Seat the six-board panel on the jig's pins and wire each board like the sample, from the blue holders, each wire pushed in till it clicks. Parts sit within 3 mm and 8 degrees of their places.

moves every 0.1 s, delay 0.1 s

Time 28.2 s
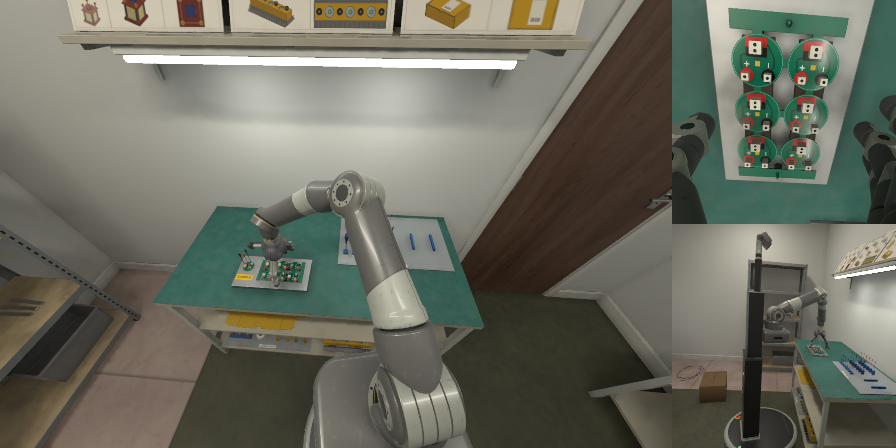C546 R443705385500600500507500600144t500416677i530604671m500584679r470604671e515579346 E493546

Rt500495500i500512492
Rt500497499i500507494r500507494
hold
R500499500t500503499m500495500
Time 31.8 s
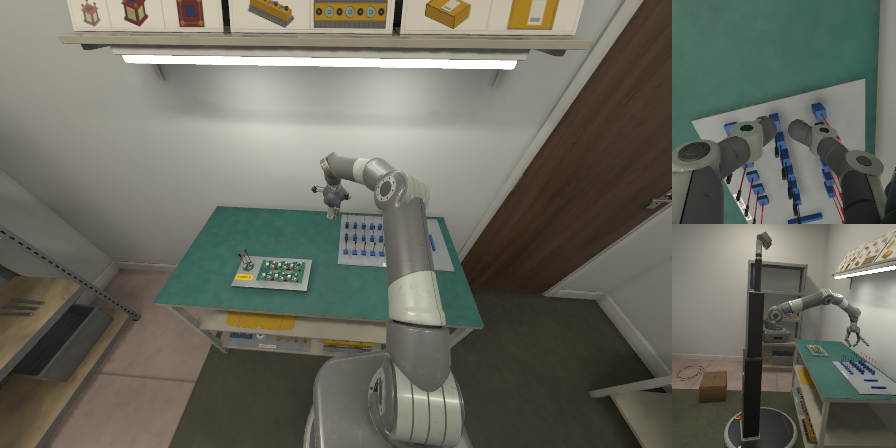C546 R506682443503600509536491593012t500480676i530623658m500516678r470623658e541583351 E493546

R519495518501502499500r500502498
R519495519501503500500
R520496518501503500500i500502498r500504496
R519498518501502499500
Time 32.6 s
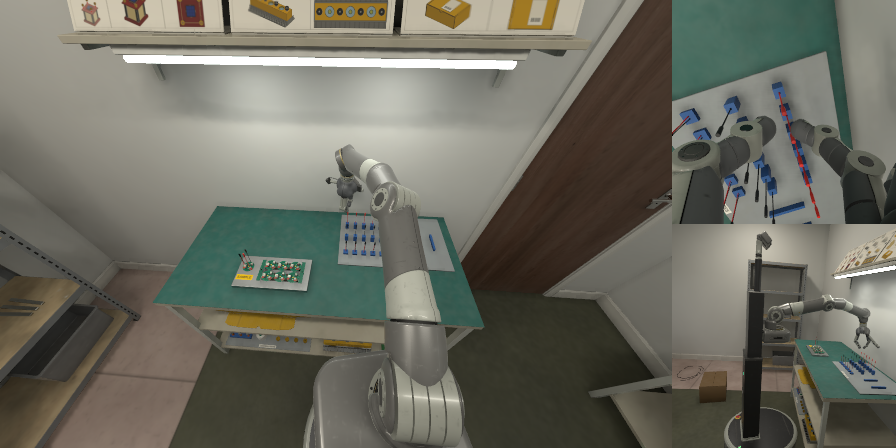C546 R519682455505599510542489590013t500480676i530621660m500517678r470622660e540594354 E493546

R501504500i500503497
R500505500i500504496
R500505500
R500504500i500505495
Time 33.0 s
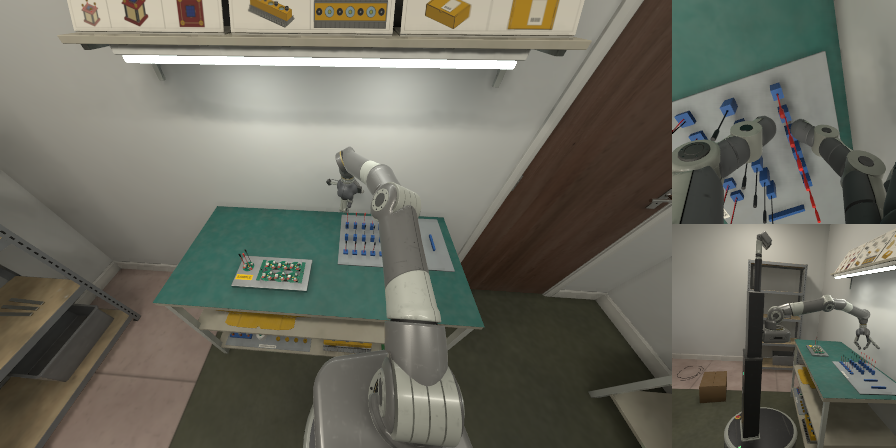C546 R519684455505599511542488590013t500480676i530621660m500517678r470622660e540594355 E493546

R500502500
R500501500i500500499
Ri500501499
Ri500504497
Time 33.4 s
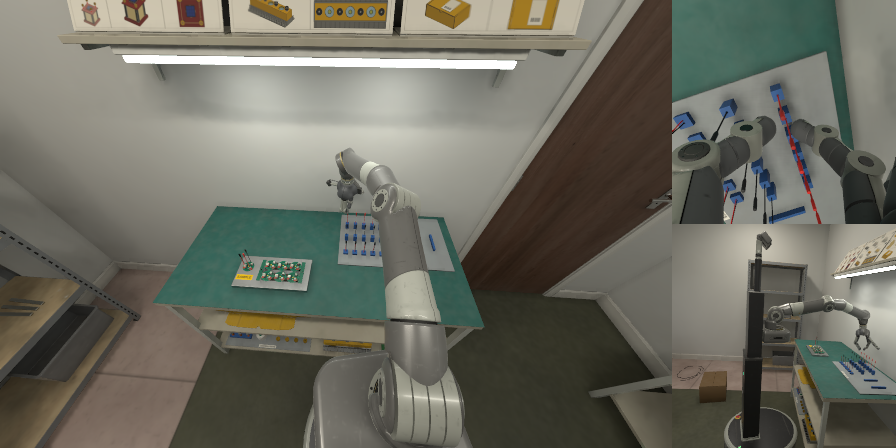C546 R519685455505599511542488590013t500480676i530618663m500517678r470622660e540594355 E493546

R500500500i500503497
R500503500i500505496
R500507501i500502498
R500511501500499499500i500504496
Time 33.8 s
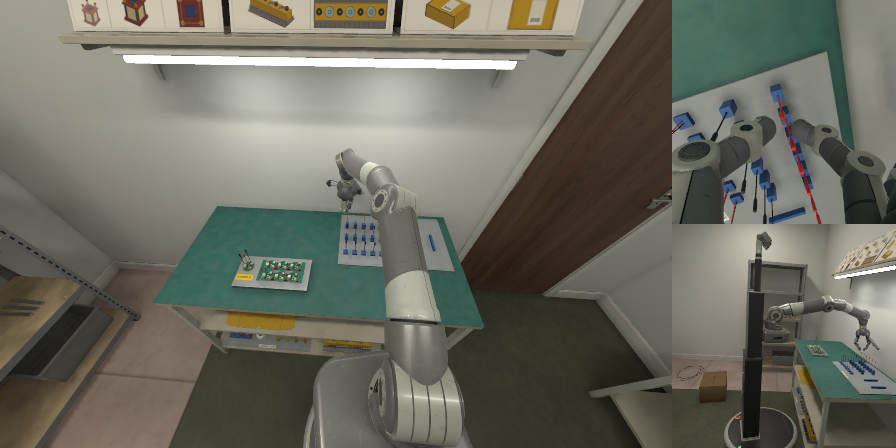C546 R519686456505599511542488590013t500480676i530621660m500517678r470622660e540595355 E493546

R501514502i500505496
R501514501499499500500i500506495
R501511501t500504500i500505496m500496500r500503497
R501507502499501500500t500505500i500503497
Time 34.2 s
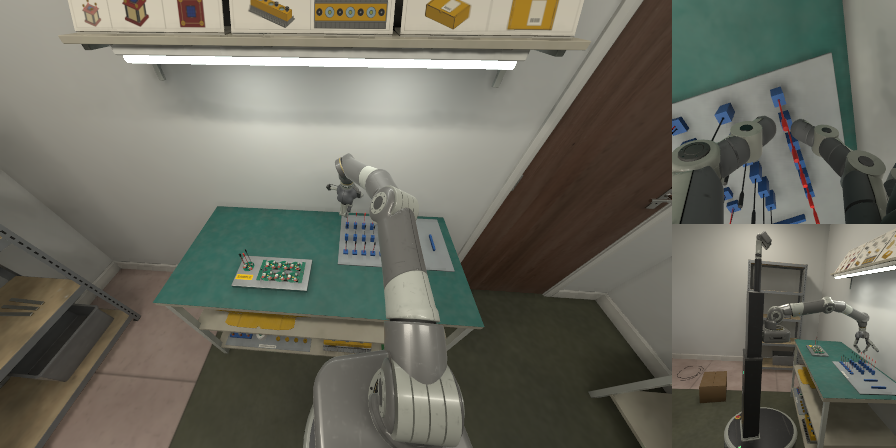C546 R519691456505599512541487590012t500481676i530622659m500516678r470622660e540597356 E493546

R501504502498502500500m500495500
R502503502t500505500m500495500
Rt500505500m500495500
Rt500500501m500499500
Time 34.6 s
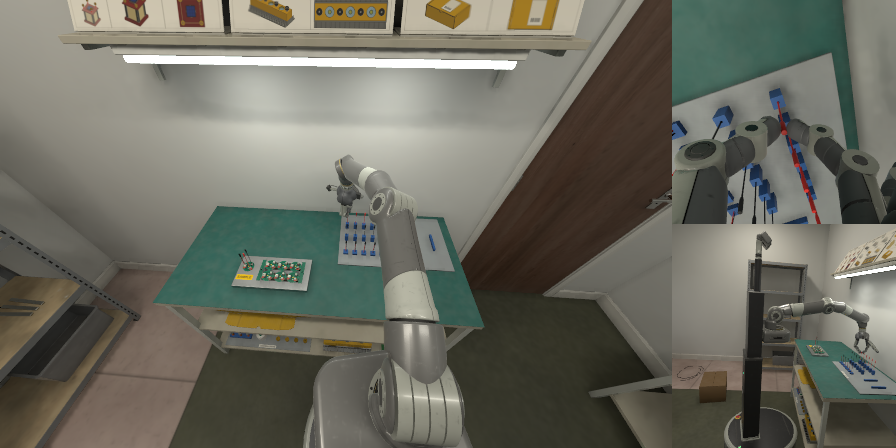C546 R519692456505599511542487590003t500486676i530620661m500512679r470621660e540598356 E493546

R501501500t500503498i500503498m500493497r500502498
Rt500507496i500496503m500487493r500499501
R501500500t500511495i500492506m500482492r500495504
R500497500m500484492r500493506
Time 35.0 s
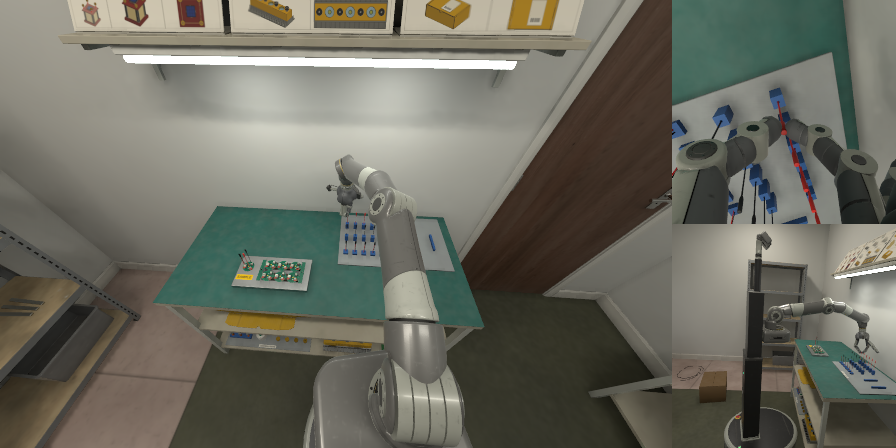C546 R519692456506599511542488590001t500486675i530618662m500510677r470619662e540598356 E493546

R499492500t500507497i500492505m500489495r500492506
R499488499t500504499i500492505m500494498r500493505
R500487499i500492505
R500486500i500492505m500493497
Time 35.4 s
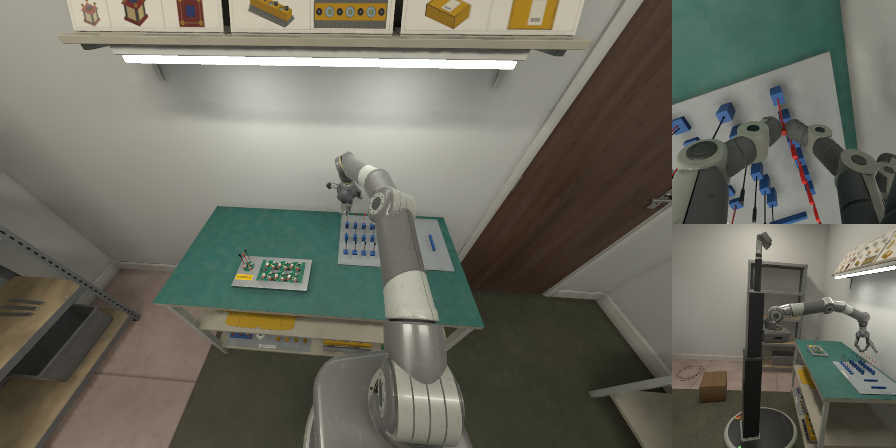C546 R519688456505599510542488590001t500486676i530607670m500511678r470607671e539597355 E493546

R499484500500501500500i500492505
R496480496500504500500i500493504e503488496
R491478490500506500500
R480484480500508500500t500505498i500497501m500492497
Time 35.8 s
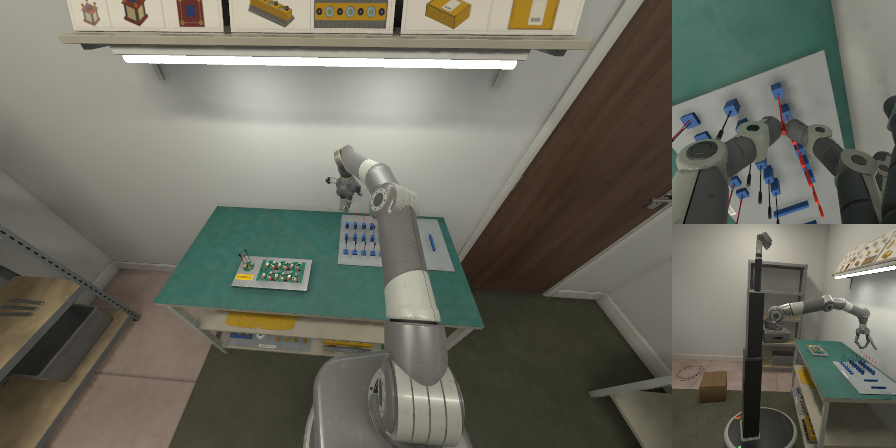C546 R517679454506599510547488587001t500486676i530599675m500511678r470606672e540591354 E493546

R468492470500510500500t500506497i500497501m500490496r500503498
R462498465499510500500t500508496m500488495
R463500464499510500500t500509496i500498501m500487494r500502498
R463501465500511500500t500509496m500485493
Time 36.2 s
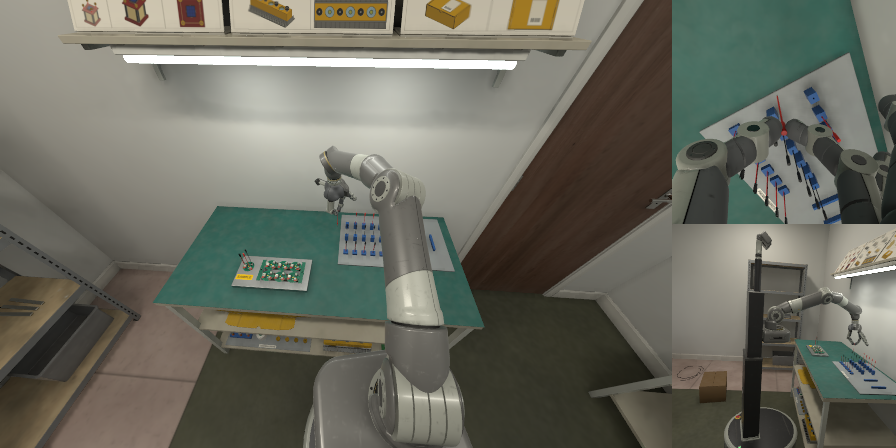C546 R504677442507599509558488580001t500487675i530596676m500511678r470606671e538581350 E493546

R463500465500511501500t500510496m500483493
R462500464499510501500e488485491
R463500464499510500500r500505497e487488492
R462501465500510500500
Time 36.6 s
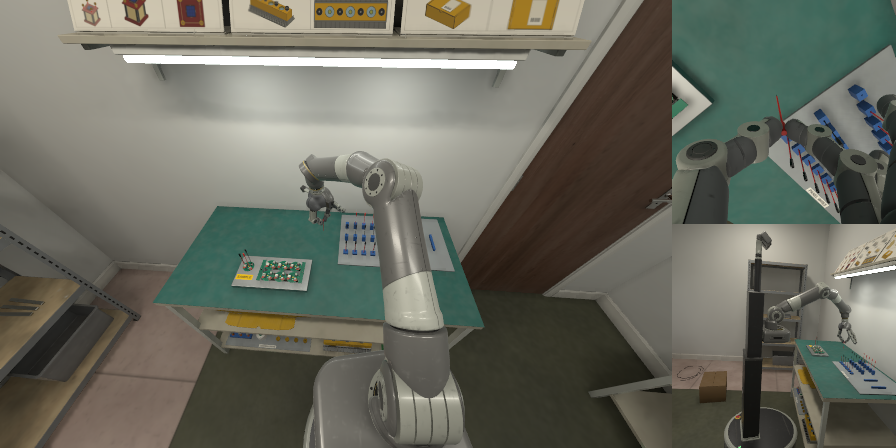C546 R485678424509599508572488568000t500487675i530595676m500510678r470603674e531570344 E493546

R461500465500510500500
R462500464499510500500
R463501465499510500500
R463501465499510501500
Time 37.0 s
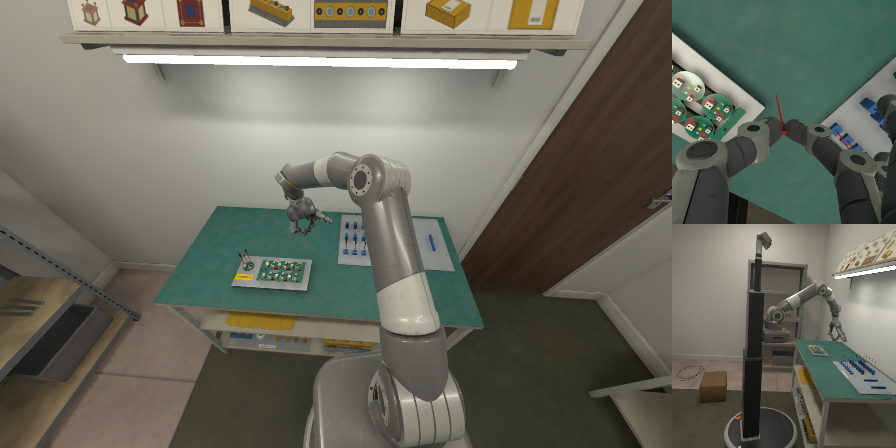C546 R468678409510599507582488556000t500487675i530595676m500510678r470607671e522565340 E493546

R462500464500510501500e482495493
R462500465500510500500
R463501465499510500500
R462501465499510500500
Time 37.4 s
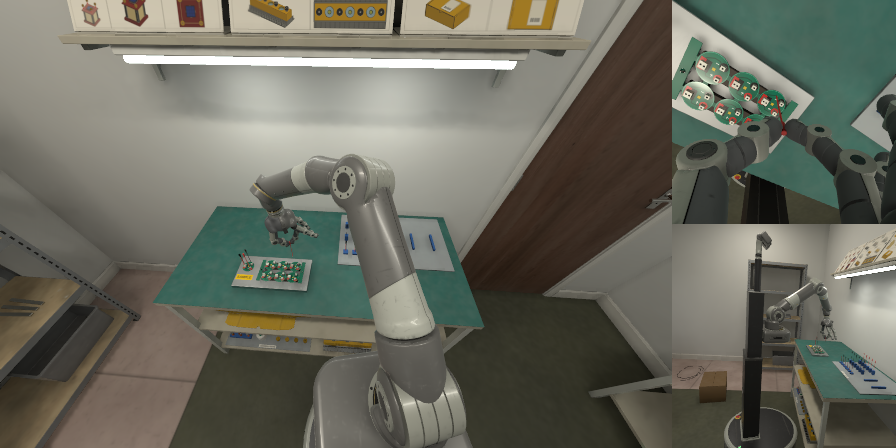C546 R451678393510599505590489542000t500487675i530595676m500510678r470607671e513563336 E493546

R463501465500510500500
R465501466500510501500
R468502469500510501500e481503494
R477505478500509500500
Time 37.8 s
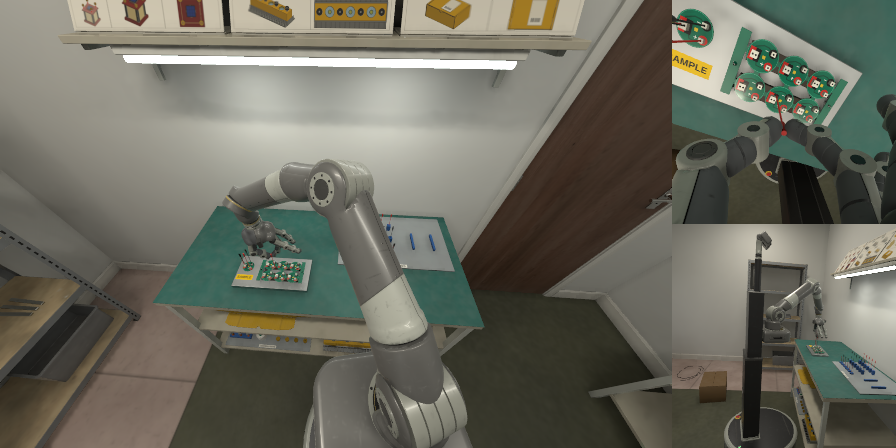C546 R435679379511599503596489527000t500487675i530595676m500510678r470607671e503563332 E493546

R486508487499507500500
R494506494
Rt500508497i500499500m500486494
Rt500505498m500492496
